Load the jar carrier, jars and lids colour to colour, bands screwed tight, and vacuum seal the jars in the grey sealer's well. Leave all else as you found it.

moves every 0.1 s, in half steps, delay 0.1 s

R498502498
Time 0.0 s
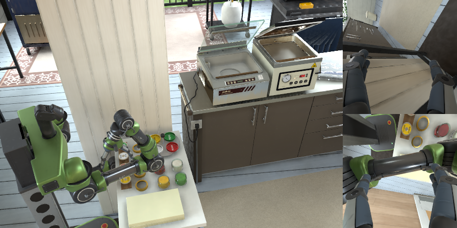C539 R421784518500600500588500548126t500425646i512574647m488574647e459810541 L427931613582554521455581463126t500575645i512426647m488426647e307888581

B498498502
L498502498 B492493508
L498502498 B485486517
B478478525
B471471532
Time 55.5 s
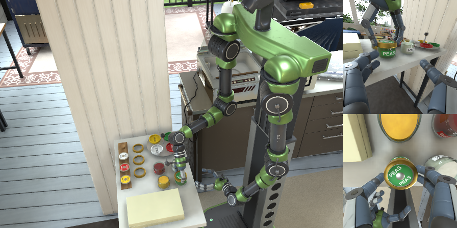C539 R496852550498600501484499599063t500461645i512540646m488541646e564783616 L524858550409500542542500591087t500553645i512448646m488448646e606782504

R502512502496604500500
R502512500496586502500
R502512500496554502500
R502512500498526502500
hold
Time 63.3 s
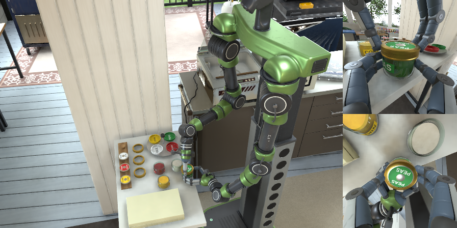C539 R505848559500600500516500599062t500461645i512539646m488541646e577780625 L507858559411501546546500589060t500537644i512461647m488460647e589783507

hold
hold
Lt500478496i500521496m500522496
Lt500493499i500507499m500508499
Lt500501500i500499500m500499500
R504496500 Lt500502500i500498500m500498500
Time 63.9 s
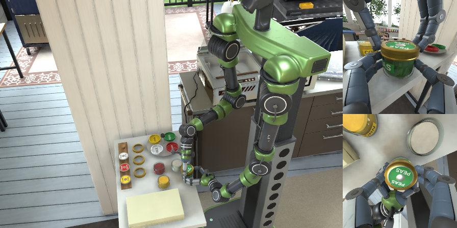C539 R505848559500600500518500598062t500460645i512538646m488541646e577779626 L507858559411500546546501589061t500537644i512460647m488459647e589783507

R504484500 Lt500503500i500497500m500497500
R502464502 Lt500503500i500496500m500496500
R496434506500504500500 Lt500514501i500489500m500489500
R491410517502506500500 Li500491500m500492500
R476406539502514500500 Lt500510501
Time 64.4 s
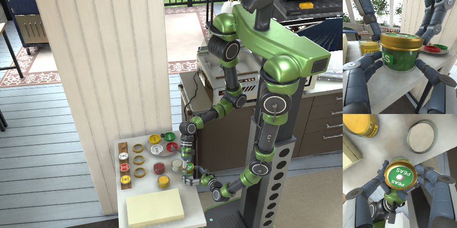C539 R505842559500600499521500598062t500460645i512538646m488541646e578779626 L506858559410501544544500590072t500544644i512455647m488454647e590783507

R462418564500522500500 Lt500503501
R447444587500530500500
R440466600500534500500
R436482606502536500500
R436486610502538500500
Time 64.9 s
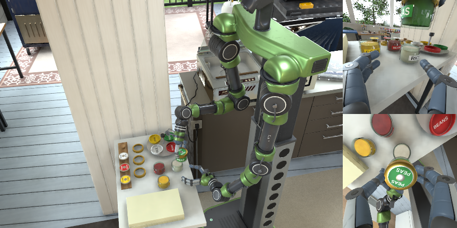C539 R496825573500600499538501593062t500460645i512538646m488541646e582779620 L507858559410501543543500590088t500553646i512449647m488449647e590783507

R440488612502538500500
R447488615502538500500
R455488619502538500500
R465488622502538500500
R477486626502538500500
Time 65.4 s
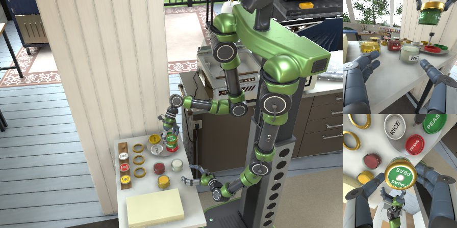C539 R483822598501600499563500578062t500460645i512538646m488541646e579780609 L506858559410501543543500590087t500553646i512449647m488449647e590783507

R487488627502538500500
R498490628502538500500
R505500626502538500500
R507526616502534500500
R508556600502528500500
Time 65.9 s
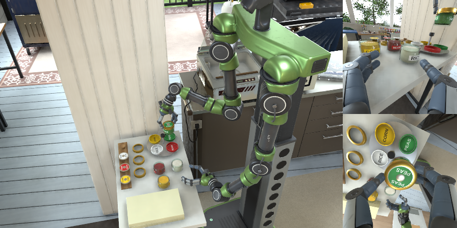C539 R480820626501600499583500556062t500460645i512538646m488541646e572782603 L506858559410501543543500590087t500553646i512449647m488449647e590783507

R506586568502520500500
R504600538
R503588516
R502562504
R502534500
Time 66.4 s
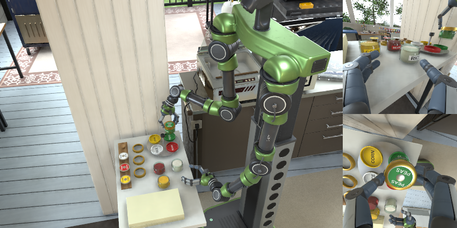C539 R480836641501600499590500544062t500460645i512538646m488541646e568782602 L506858559410501543543500590087t500553646i512449647m488449647e590783507

R502518500
L502502500
hold
hold
R498510496
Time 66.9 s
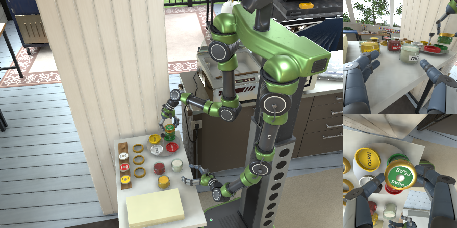C539 R480841641501600499590500544062t500460645i512538646m488541646e568782602 L506858559410501543543500590087t500553646i512449647m488449647e590783507

R494522494
R494530496
R498530498
R500526500
R502522498
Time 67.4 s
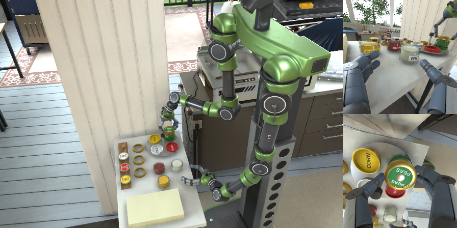C539 R479846640501600500590499544062t500460645i512538646m488541646e567782603 L506858559410501543543500590087t500553646i512449647m488449647e590783507

R502514500
hold
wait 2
R502500500500500500500
hold
hold
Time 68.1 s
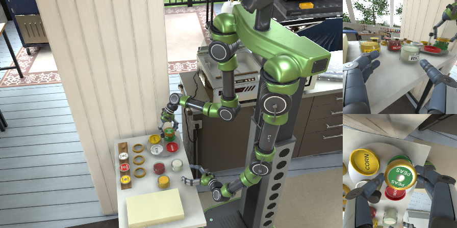C539 R479848640500600500590500544062t500460645i512538646m488541646e567782603 L506858559410501543543500590087t500553646i512449647m488449647e590783507

hold
R502504500t500519497i500485498m500483497
Rt500503500i500497500m500497500
Rt500499500i500501500m500501500
R502500500t500498500i500502500m500502500
R502488500t500497500i500503500m500503500
R502470498t500494500i500507500m500506500
R492442492t500492500i500507500m500507500
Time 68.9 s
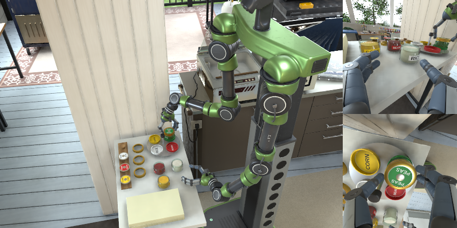C539 R479847640500600500590500544069t500457645i512541646m488544646e567782603 L506858559410501543543500590087t500553646i512449647m488449647e590783507

R477424483t500495500m500503500
R448436467502498500500
R421466453500496500500
R402494442500494500500
R396512438500494500500
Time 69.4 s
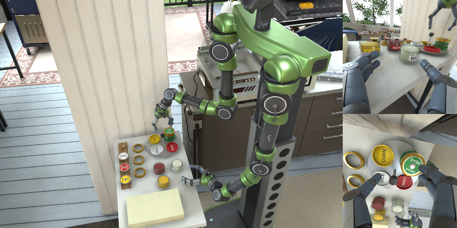C539 R469835634501600500589499545080t500451645i512548646m488548646e564783606 L507858559410501543543500590087t500553646i512449647m488449647e590783507

R396518436500494500500
R396520436
R398520436500496500500
R398520436500494502500
R398520436500494502500
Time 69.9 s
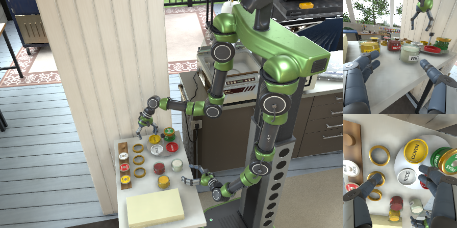C539 R445839620502600501587498549080t500451645i512548646m488548646e546783612 L506858559410501543543500590087t500553646i512449647m488449647e590783507

R398520436500494502500
R398520436
R398520436500496500500
R400518438500496500500
R409518443500494500500
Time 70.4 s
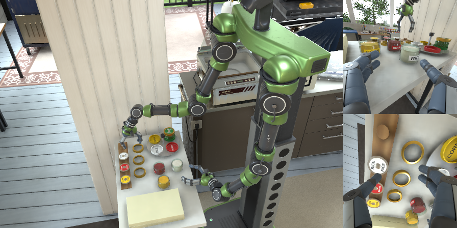C539 R421844606502600501585497552080t500451645i512548646m488548646e524778612 L506858559410501543543500590087t500553646i512449647m488449647e590783507

R436520460
R465522476
R485518491
R496510496
hold
